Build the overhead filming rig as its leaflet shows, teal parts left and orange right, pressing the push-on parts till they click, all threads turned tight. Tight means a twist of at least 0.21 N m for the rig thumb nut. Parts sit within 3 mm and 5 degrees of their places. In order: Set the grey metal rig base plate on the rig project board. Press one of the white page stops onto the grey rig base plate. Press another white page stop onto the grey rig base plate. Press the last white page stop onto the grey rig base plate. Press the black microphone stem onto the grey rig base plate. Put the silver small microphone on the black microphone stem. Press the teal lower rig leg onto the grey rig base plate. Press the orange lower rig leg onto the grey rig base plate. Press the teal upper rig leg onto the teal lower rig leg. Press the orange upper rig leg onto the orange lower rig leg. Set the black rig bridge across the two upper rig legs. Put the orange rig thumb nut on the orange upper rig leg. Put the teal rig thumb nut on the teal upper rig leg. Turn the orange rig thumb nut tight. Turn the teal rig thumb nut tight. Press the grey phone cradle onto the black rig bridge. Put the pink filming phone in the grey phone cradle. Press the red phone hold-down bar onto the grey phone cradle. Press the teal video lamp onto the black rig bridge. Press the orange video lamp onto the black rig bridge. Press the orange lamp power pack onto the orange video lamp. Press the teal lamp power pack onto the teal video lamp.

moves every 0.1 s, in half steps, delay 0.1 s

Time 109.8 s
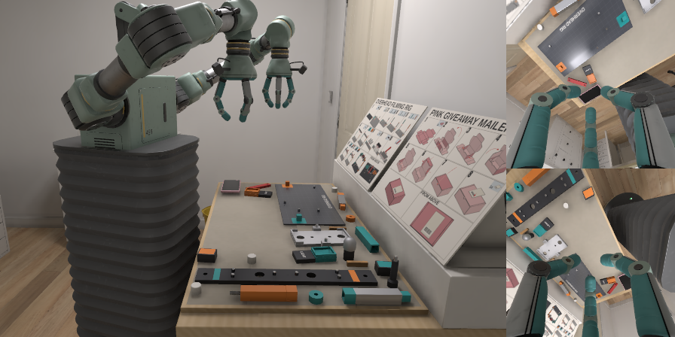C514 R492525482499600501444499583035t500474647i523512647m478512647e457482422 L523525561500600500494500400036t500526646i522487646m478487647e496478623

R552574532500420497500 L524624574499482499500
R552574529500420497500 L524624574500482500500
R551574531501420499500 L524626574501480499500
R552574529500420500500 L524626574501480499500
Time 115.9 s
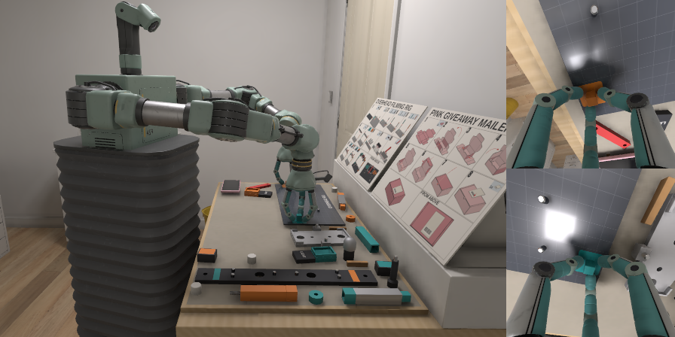C514 R538603507501600500475500403025t500480647i518510647m482510647e485525463 L537603598500600500527500404025t500520646i518489646m482490647e490522646

Rt500505500i496497500m504497500 Lt500495500i496502500m505503500
Rt500500499i495497500m504497500 Lt500501500i496502500m505502500
Ri497499500m501500500 Li496503500m503501500
Rt500509496i490494494m510494494 Lt500494497i494504497m506504496
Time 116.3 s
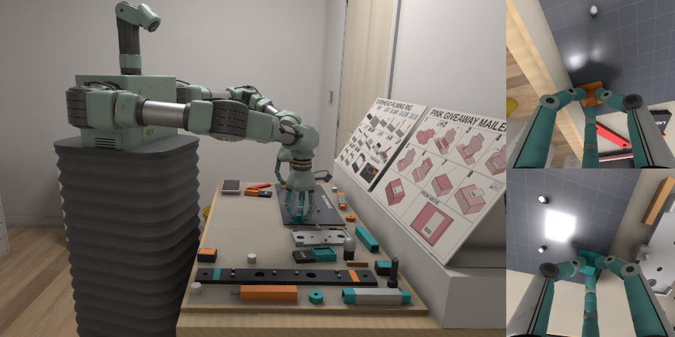C514 R538603507501600500475500403017t500483647i514508647m486508647e485525463 L537603598500600500527500404017t500517647i514491647m487492647e490522646

Rt500518492i482490488m519489488 Lt500485493i485509490m516509489
Ri481489487m519489487 Lt500482492i481511487m520511487
Ri482489488m518490488 Lm519510488
Li483511489
Rm518490489 Lt500485493
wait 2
R496488499497500500500 L497494500499500499500
R497478500494500500500 L497494500496500499500
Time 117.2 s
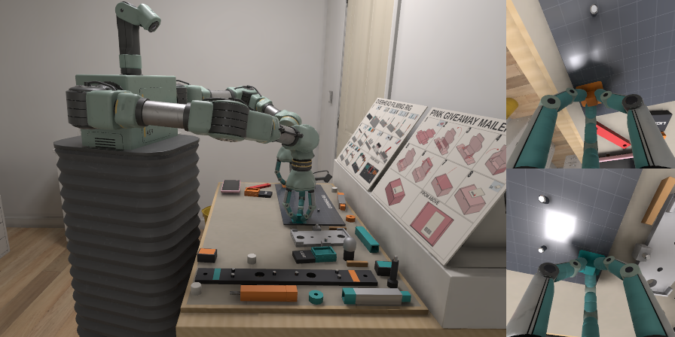C514 R538603507501600500475500403013t500485646i513508646m487507646e485525463 L537603598500600500527500404013t500515646i513492646m488493646e490522646

R497462503492500500500t500516492i481488487m519489488 L497492503490500499500
R497444506487500499500t500518490i479486484m522488485 L497492503487500499500t500483491i480512487m521510487
R498430509484500499500t500520489i476485482m524487483 L496490504484500499500t500480489i478514484m523511484
R495418512483500498500t500521488i475485481m525487482 L495490506484500499500t500478487i476515482m525513482
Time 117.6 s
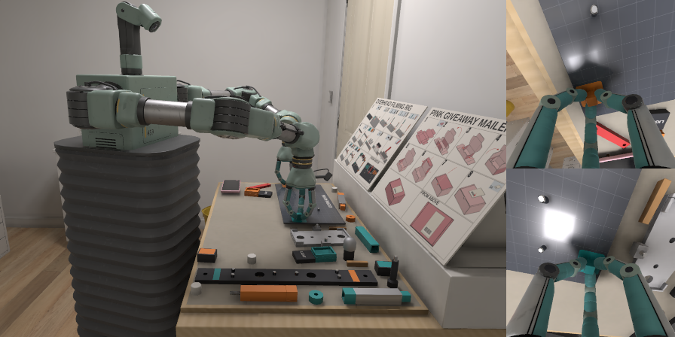C514 R539600507500600496475496403013t500485646i513507646m487507646e486522465 L537603598500600496527496404013t500515646i513492646m488493646e489522648

R493428510486500498500 L496490504486500498500t500479488
R495442509490500499500i475484481 L496492504490500499500
R494464503 Li476516482
R497476500497500500500 L497494500497500500500
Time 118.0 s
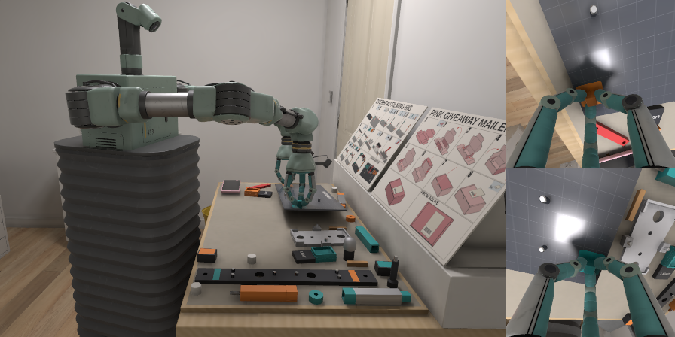C514 R538591509501599488475488404013t500485646i513507646m487507646e486514470 L537603598500599488527488404013t500515646i512492646m489493646e486523651

hold
Lm525512483
hold
R494488500
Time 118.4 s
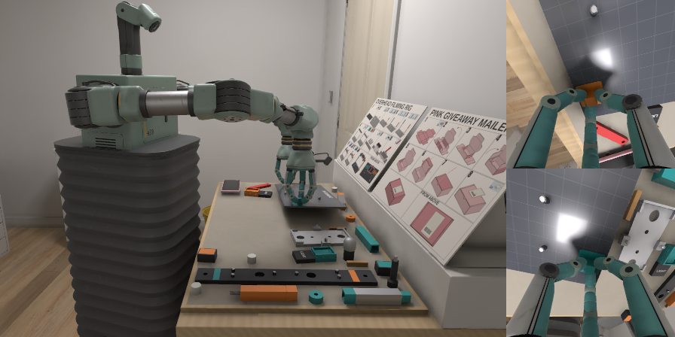C514 R538589509500599486475487404013t500485646i513507646m487507646e486513471 L537603598500599486527486405013t500515646i512492646m489493646e485523651

R493488499t500528482i468480471m533483473 L496494499t500472482i469521473m532516474
R490488493t500529480i466479468m534482470 L498494493500502500500t500471480i467522470m534517471
R485488484500504500500e499510483 L501494484500506500500t500470480
R476486473499510499500t500530480m534482470e496502466 L505494472500510500500
R464488459500514500500e494496451 L508492459501514499500
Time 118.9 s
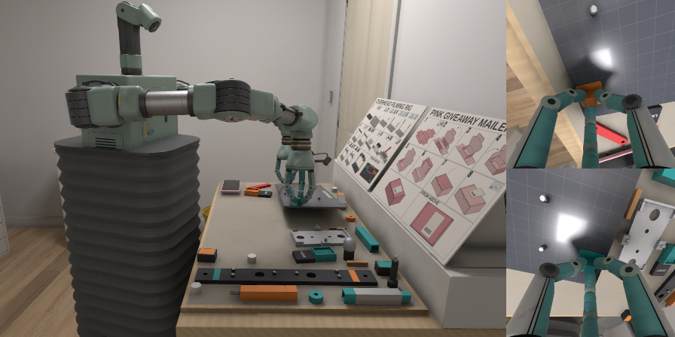C514 R538589508500599486475487404012t500485646i513507646m488506646e486514470 L537603598500599486527486405012t500514645i512491646m489493646e486523651

R454486447500518500500i465481469m534482470 L512490446500518497500t500473481i468525469m534519470
R445486436500522500500 L514490434500522497500i472527471m533519471
R436488433500524500500 L514492429500524497500i472528471m534520470
R430488438500526500500 L511492432501526499500
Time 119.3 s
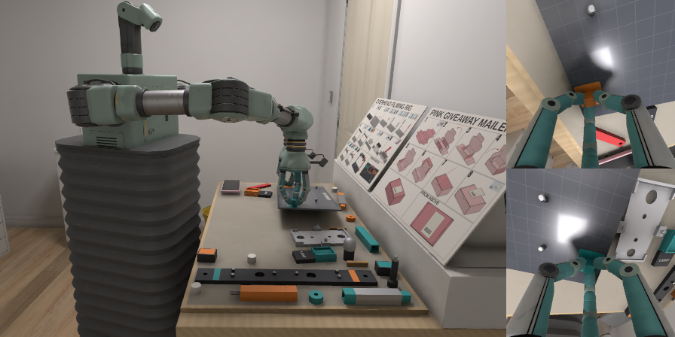C514 R532589503500599486467487407012t500485647i512507646m488505646e485513460 L539603592499599486519487403011t500512645i508488645m490492646e491523646

R423488448499528501500 L509492435499528499500
R418486457499528501500 L507492439499528499500i473527471m534518470
R412486463499530501500 L505492442499530499500
R408486467500530500500 L502492442500530497500t500472481i474528471
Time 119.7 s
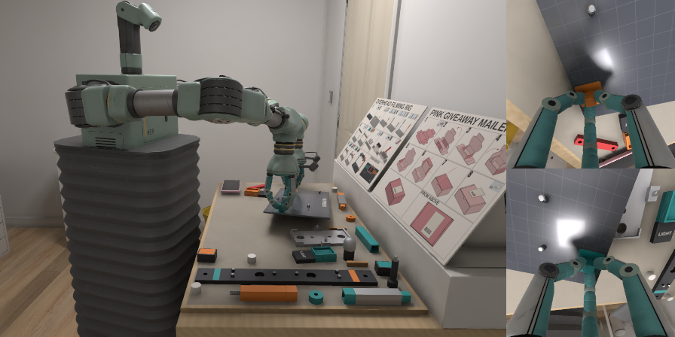C514 R522590494498599487454487412012t500485647i512507646m488505646e481512447 L541603581496599486504487401010t500513645i508489645m490493645e497523639

R405486473500530500500 L499492442500530497500
R404488477499530501500 L495492444500530497500
R403488484500530503500 L494492448500530497500
R403488493500530503500 L494492451500532500500
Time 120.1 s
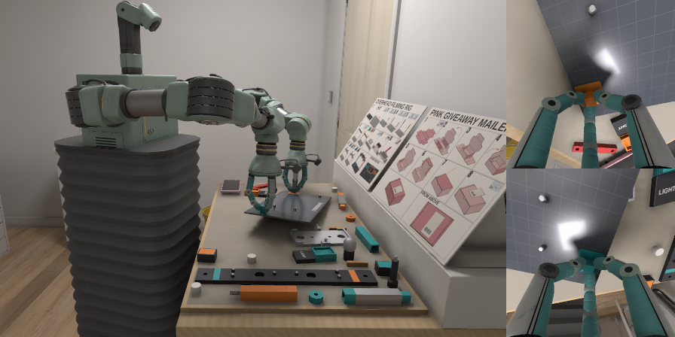C514 R508589490496599487440488421012t500485647i512507646m488505646e477511437 L541603573495599487489487402010t500513645i509489645m490492645e501523633

R407488498499530501500 L495492452500532500500i474529471m534518471
R408488502499530501500 L495492452499532499500
R414488502499532501500 L498490449499532499500
R420488505500532503500 L502490448499532499500t499472480i475530471m534517471
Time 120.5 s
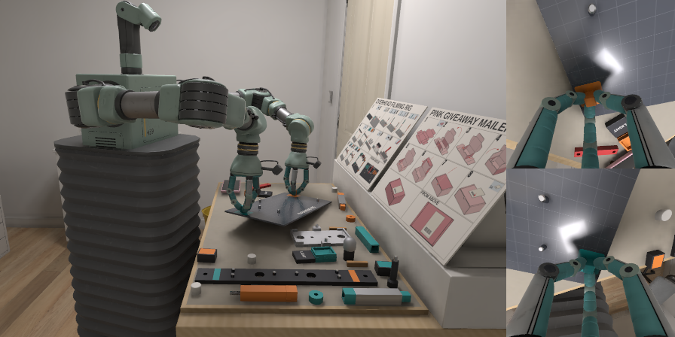C514 R494589489494599488428487432012t500485647i512507646m488505646e474513432 L540603566492599488472487405010t500513645i509489645m490492645e505523628

R420490505500532503500 L506490440499532499500
R428488507501532501500 L512492437500534497500
R434490513500532503500 L517492437500534497500
R443490518500534503500 L524492435499536499500
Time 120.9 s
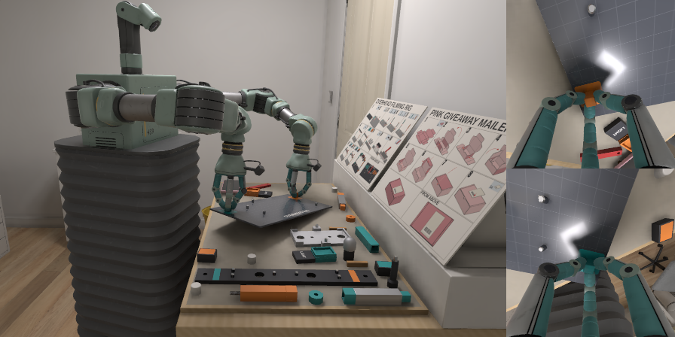C514 R483589491492599490417488446012t500485647i512507646m489505646e473516429 L541603559490599490457486411011t500513645i508489645m490492645e509523620

R450488525500536503500t500532479i477477476 L531492436499538499500t499471480i475532471
R459488533499536501500i480476477m533482469 L536492435499540499500
R468488538499538501500 L540492436497540497500
R474490546500538500500i481475477 L544492437497540497500
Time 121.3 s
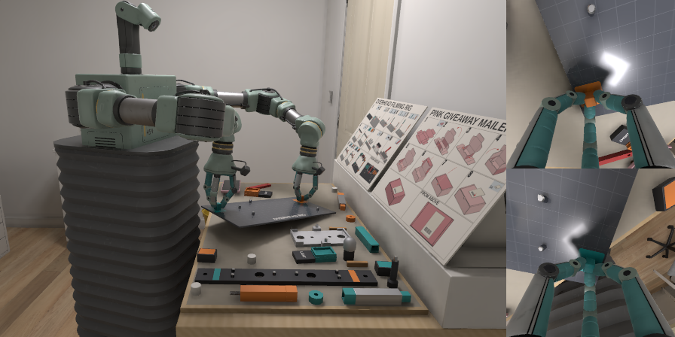C514 R475589495490599491408487463009t500484647i503510643m489505645e474520431 L546603550488599492440486421011t500513645i508489645m489492646e513523609

R480490555501540501500 L546492442497542497500t499471480i476532471m534516472
R487490564501540501500i481474477 L546492444499542499500t499472480
R494490574501540501500t499531479i482473478 L546492450500542497500
R499492581500538500500e527538571 L544492459500542497500t499472480i477533471
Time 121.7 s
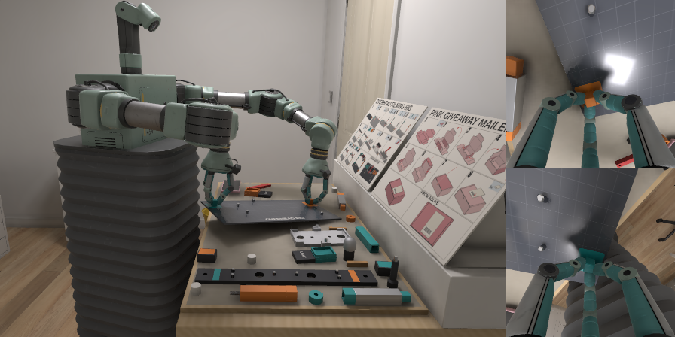C514 R472589504488599494402487484009t500484647i503509643m490504645e477524437 L553603542487599494425486436011t500513645i508489645m489492646e516523596

R502498586501538499500e524542574 L540492466498540496500t499471479m534515472
R504504588501536496500t499532478i483472478m532483470e522542577 L534492472500538494500t499471480
R505510586501532493500e519536577 L527492476500536492500t499471480i477533471
R505516580502528491500e514532573 L522494479500534489500t499471480
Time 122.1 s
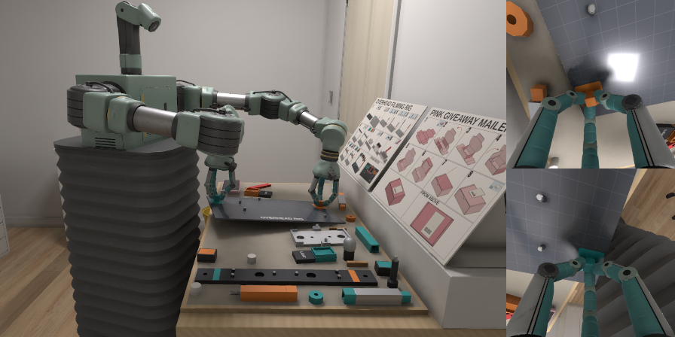C514 R473591518488599497401488506008t500484647i504509643m490504645e481531449 L561603538487599498413487453011t500513645i509489645m490492645e517524584

R503522573502524489500t499532478i484472478e511528567 L515496484500530489500t499471480i477534471m534515473
R501524558502520489500t499532478i484471479m531484471e506526555 L508494486500524489500t499471480
R499524543502514489500t499532478e503522541 L502494486500518489500t498471480m534514473
R495522526502508489500t498533478i485471479e500520527 L495494485500512489500t498471480i478534471
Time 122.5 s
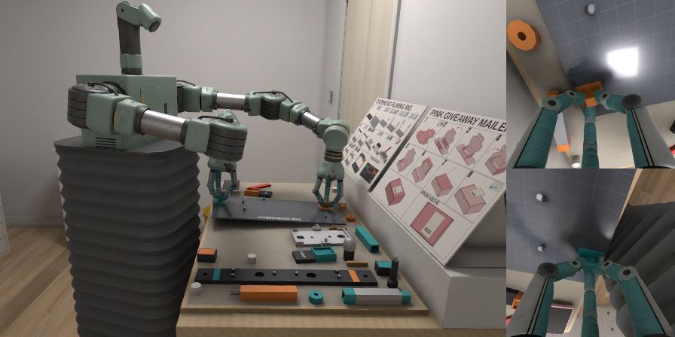C514 R475596530493600498402493520008t500484647i504508644m490504645e483537461 L565603537492600500406493467011t500513645i509489645m489493646e517524581

R493520513501504490500t498533478e499514516 L492494485498508490500t498471480i478535471
R492514503502502491500t498533477i485470478m530485472e498512509 L489494485498506490500t498471479
R493508499501500493500t498533477e499506501 Lt498471479
R494502497t498533477m529485473e500502500 Lt498471479
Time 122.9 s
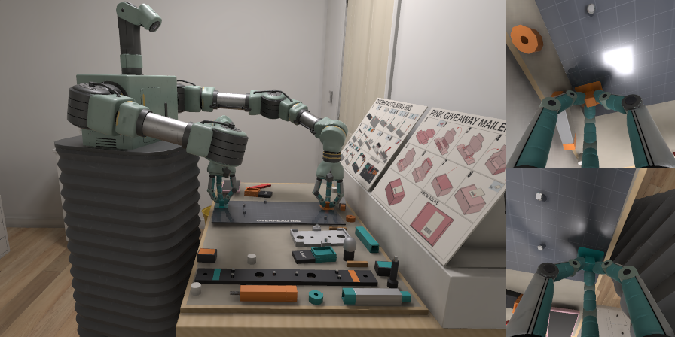C514 R475601534498600499403498525008t500483647i506508644m491503644e483541465 L566603537498600500404498471011t500513645i509489645m490493645e517523583

Rt498533477i485469478m529486474e500500497 Lt498471479
Rt498533477e501494499 L493494490499502499500t498471479m534513473
Rt498533477 Lt498471479i478536471
Rt498533477i485468478m528486475 Lt498470479m533513474
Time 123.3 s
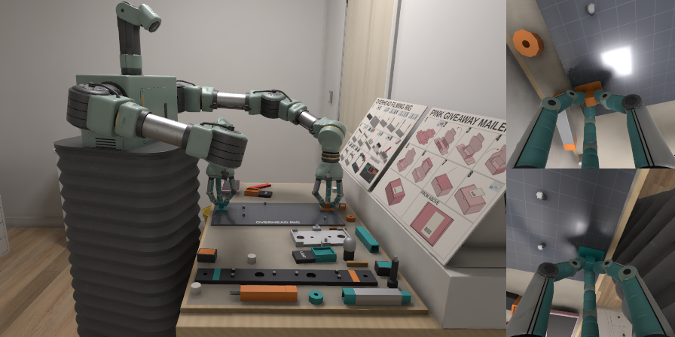C514 R475602534500600499403500525007t500484647i506508644m492503644e483542465 L565603536500600500404500472010t500513645i509490645m490493645e517523584

Rt498533477i486468478 Lt498470479i478536470
R497500497t498526484i487475484m522489482 Lt499477485i480529477m526510482
Rt499510496i495493496m508496495 L494496497t500492496i492508495m510503495
R497498497t500499500i501500500m499500500 L497496500500500500500t500501500i500499500m499500500
R497496497499500499500t500498500i502501500m498501500 L497498500t500502500i502499500m498499500
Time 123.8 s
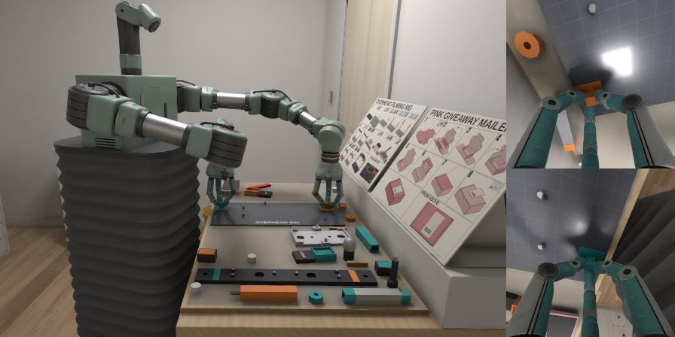C514 R475602534500600499403500525008t500483647i506508644m491503644e483541465 L565603536500600500404500471011t500514645i510490645m490493646e517523584

Rt500497500i503501500m498501500 Lt500503500i503499500m498498500
R499496499t500497499i504501500m498502499 Lt500503500i503499500m497498500
R499494499t500491499i513504501m490507501 Lt500510500i510498500m491495500
R499486499t500494500i513503502m490508502 Li510499501
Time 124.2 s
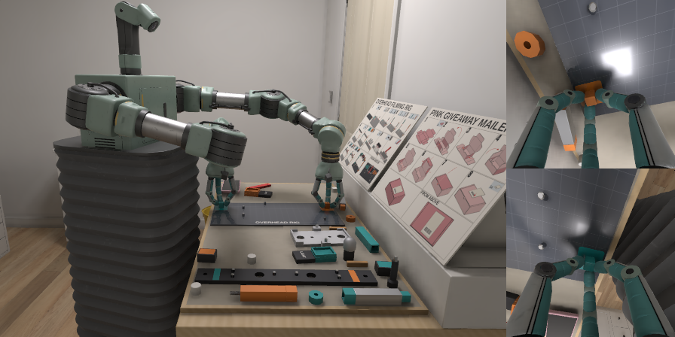C514 R475602534501600499403501525015t500480647i509510645m488504645e483541465 L565604536500600500404500471018t500517646i512488646m487491646e517523584

R498476496500498500500 Lt500506501m493497501
R505464486500488500500m496504501 Lm496499501
R516456471500476500500
R533460449501460501500 L496494499i501500500
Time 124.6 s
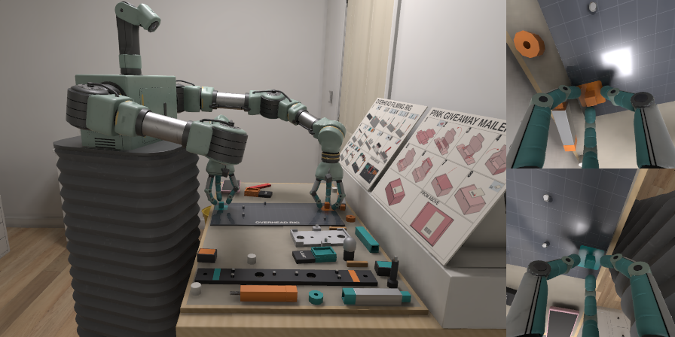C514 R475599533500600499403501523034t500474647i521513646m479512646e484539465 L565604536500600500404500471035t500526647i522487647m479487646e517523584

R548468427501444501500i501500500m499500500 L494492497
R559478413501432501500m499500500 L496492499
R564484404500424500500
R565488403500422500500
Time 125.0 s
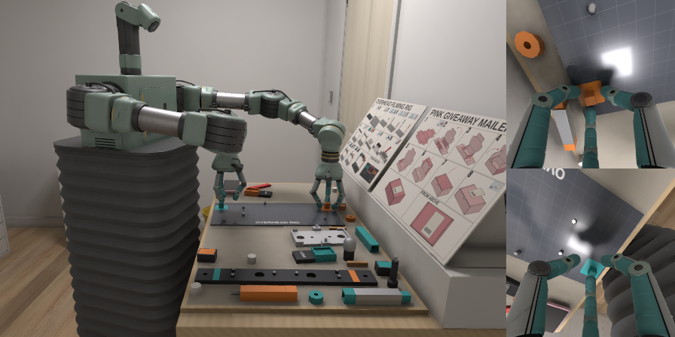C514 R482594523500600499400500495036t500474647i522513646m478513647e483530454 L565603536500600500404500471036t500526647i522487647m478487647e517523584

R565490403500420500500 L497494500
R567490401500420500500 L497488500
R567488401500420500500 L494478500
R567488401500420500500 L483464495500494500500
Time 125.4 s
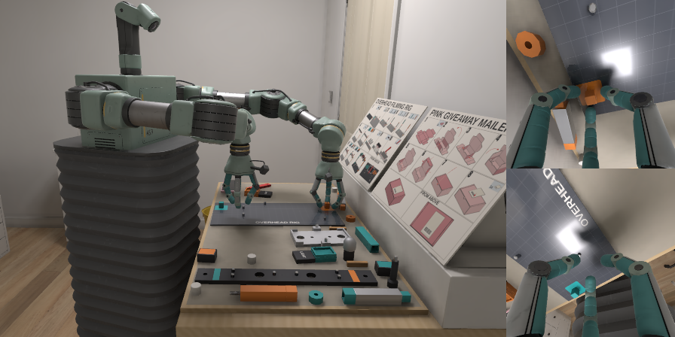C514 R493593507500600499412500453036t500474647i522513646m477513647e479522440 L565603536500600500404500471036t500526647i522487647m478487647e517523584

R567490401500420500500 L468452487500484500500
R567490401501420499500 L440454474500466500500
R567490401501420499500 L412462463500452500500
R567490401500418500500 L386474452500440500500
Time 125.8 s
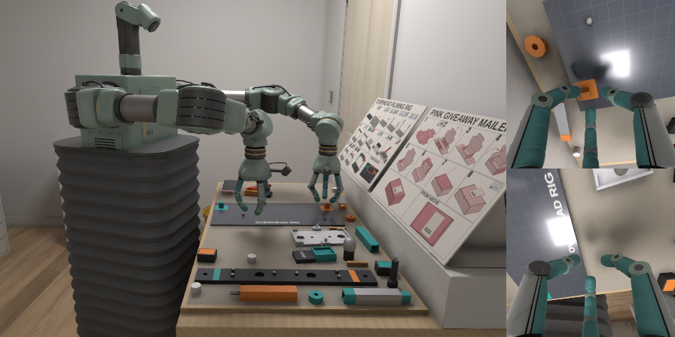C514 R505591491500600500441500419036t500474647i522513646m477513647e473515431 L562597534500600499407500464036t500526647i522487647m478487647e517518587

R567488401500418500500 L375480447500432500500
R567488401500418500500 L367486443500426500500
R567488401501420499500 L366488442500424500500
R567490404501420499500 L366488442499424501500e502498472
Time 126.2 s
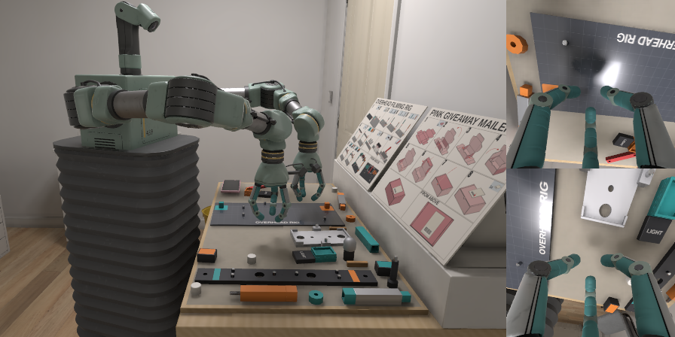C514 R516590475500600500483500401036t500474647i522513646m477513647e470511425 L543593526501600500425500433036t500526647i522487647m478487647e517515590

R566490405499420499500 L366488442499424501500e503504459
R564490407499422499500 L366486442499424501500e502510453
R563488408499424499500 L366486442501424501500
R557490414500428500500 L367488443501424501500
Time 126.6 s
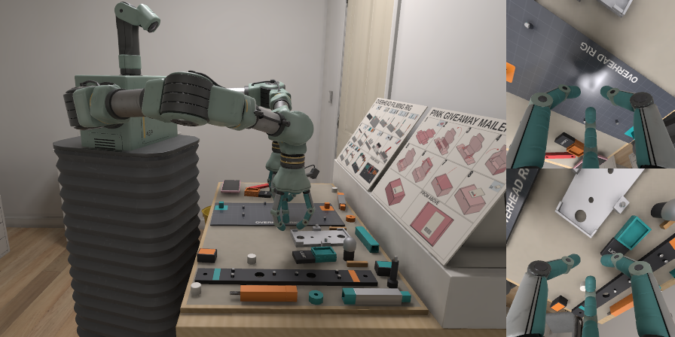C514 R527589459500600500527500404036t500474647i522513646m477513647e468509424 L521592516501600500459500409036t500526647i522487647m478487647e517515585

R552492423500434500500 L367490443500424500500
R541492437501446499500 L367488443499424501500
R529492456500462497500 L366488445499426501500
R515494475499478499500 L372488447499428501500
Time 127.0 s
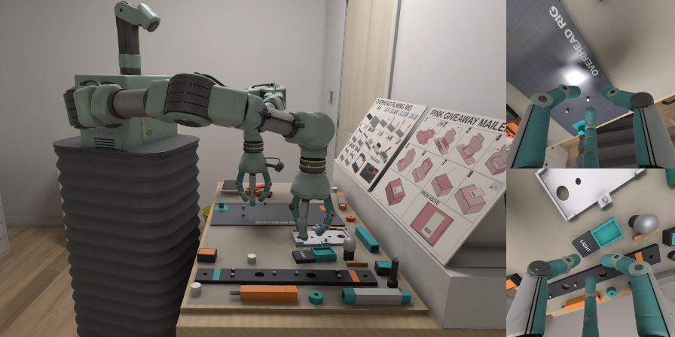C514 R536588446499600501560501420036t500474647i522513646m477513647e470511426 L499590507501600500501500400036t500526647i522487647m478487647e517519573

L380490450500432500500
L391490453500438500500
R497498503500498500500 L398490457500442500500
L406492463500446500500
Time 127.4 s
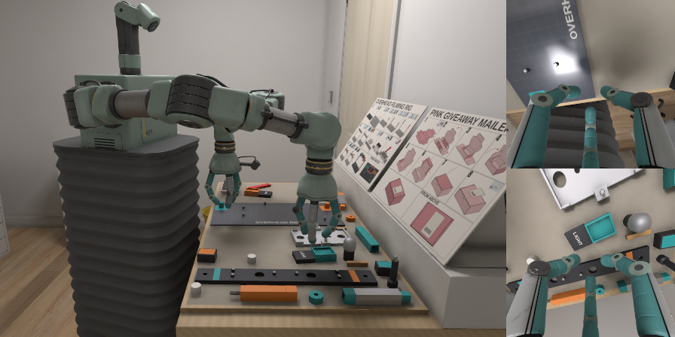C514 R539587442500600500568500426036t500474647i522513646m477513647e471511427 L479589498501600500539500408036t500526647i522487647m478487647e514523558

L417492467500452500500
L432494473499462501500
L451494482499474501500
L470494491499484501500
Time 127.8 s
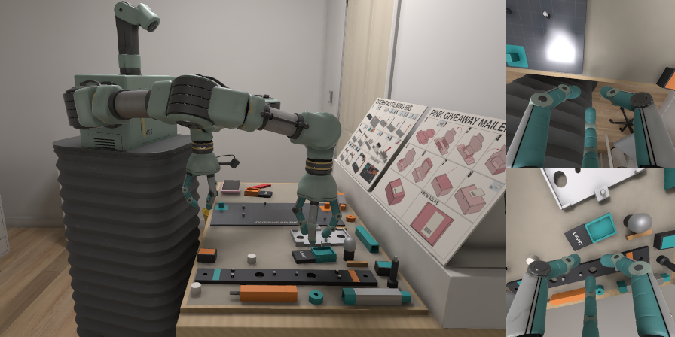C514 R539587442500600501568501427036t500474647i522513646m477513647e471511428 L466588492500600501563500422036t500526647i522487647m478487647e509527545

L486496498
hold
hold
hold
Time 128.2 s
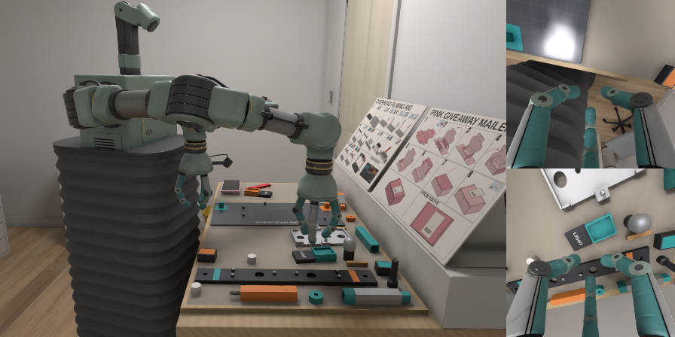C514 R539587442500600501568501427036t500474647i522513646m477513647e471511428 L462587490500600500568500427036t500526647i522487647m478487647e508529543

hold
hold
R499496504 L500498506
R499496507
L500500506
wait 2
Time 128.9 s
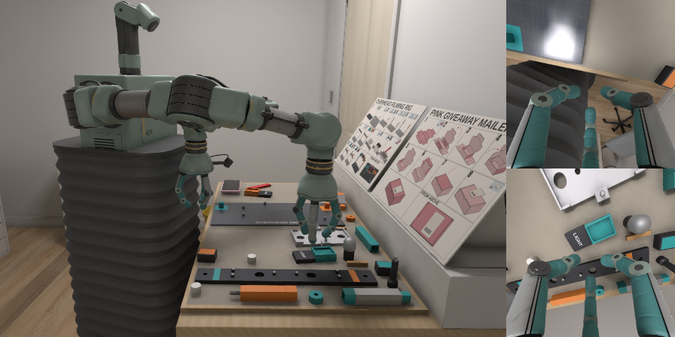C514 R539587443500600501568501427036t500474647i522513646m477513647e471511428 L462588491500600500568500427036t500526647i522487647m478487647e508529543

hold
hold
B500500506
B500500518
B500500532
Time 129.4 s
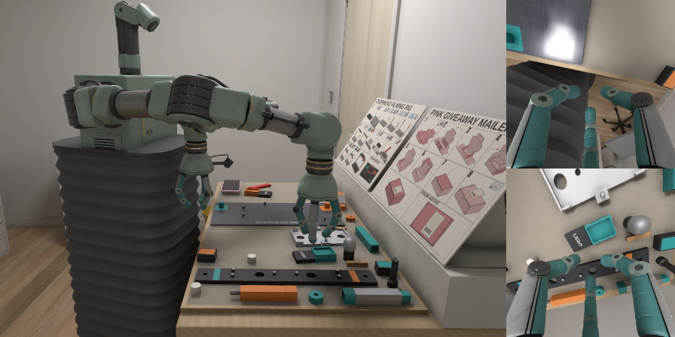C514 R539587443500600501569501427036t500474647i522513646m477513647e472511428 L462588491500600500568500427036t500526647i522487647m478487647e508529544

B500500544
B500501555
B500501564
B500501570
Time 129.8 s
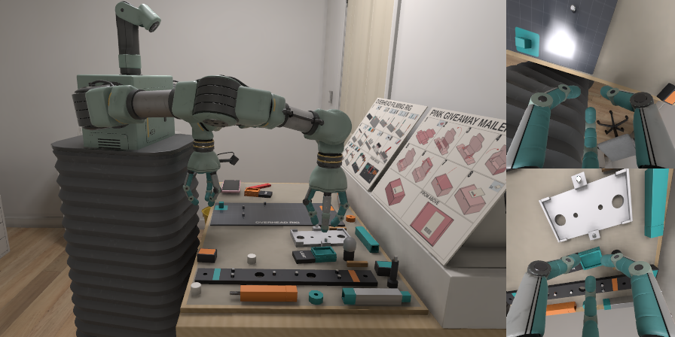C514 R549587462500600501577501436036t500474647i522513646m477513647e485511438 L467588499500600500577500436036t500526647i522487647m478487647e506529557

B500500574
B500500575
B500500574
B500501569
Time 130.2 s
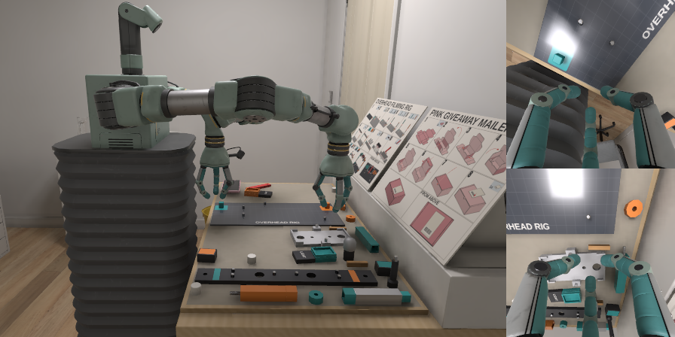C514 R561587496499600501589501455036t500474647i522513646m477513647e503511459 L473588515500600500589500454036t500526647i522487647m478487647e498529580

B500501562
B500500553
B500500543
B500500530
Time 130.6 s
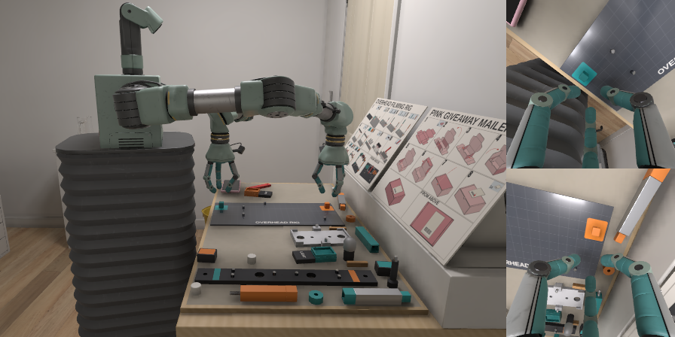C514 R565587528499600500596501472036t500474647i522513646m477513647e515511480 L475588529500600500596500472036t500526647i522487647m478487647e488529597

B500500516
hold
hold
hold
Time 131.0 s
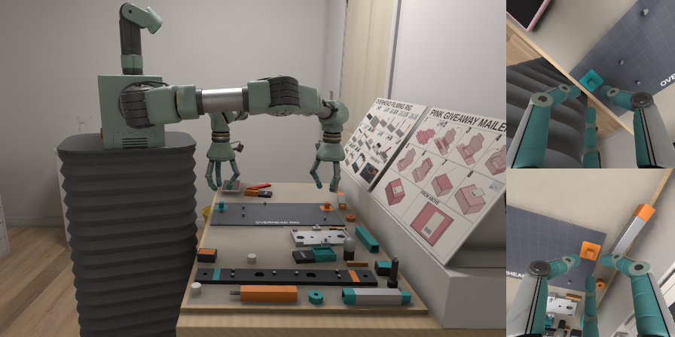C514 R565587537499600500598501478036t500474647i522513646m477513647e518511487 L475588533500600500597500478036t500526647i522487647m478487647e484529602

hold
hold
R496504502 L496504502
R496512499 L497512500
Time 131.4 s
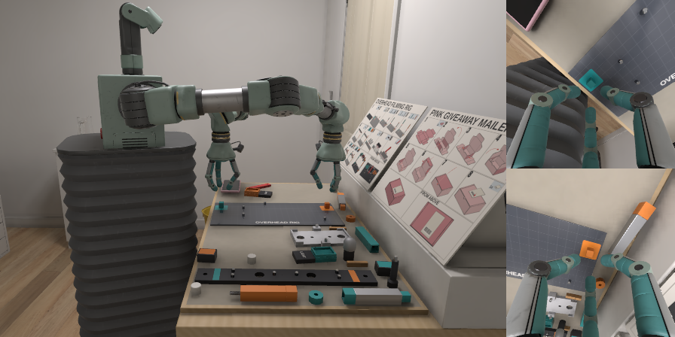C514 R566587537499600501598501478036t500474647i522513646m477513647e518511486 L475588533500600500597500478036t500526647i522487647m478487647e484529602

R496526496 L496526499
R496538496499502499500 L497538497
R496546496 L497546497500502500500
R496548499 L496550499
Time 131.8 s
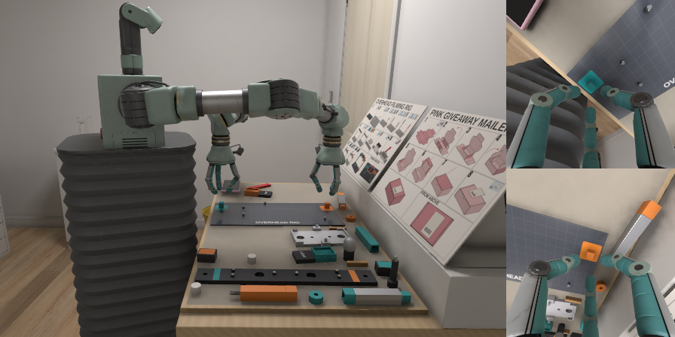C514 R565591536499600500597501478036t500474647i522513646m477513647e518514486 L475591533500600500597500478036t500526647i522487647m478487647e483531602

R496550499 L497548500
R496546499 L496546502
R494538500 L497538500
R497526500 L497528500
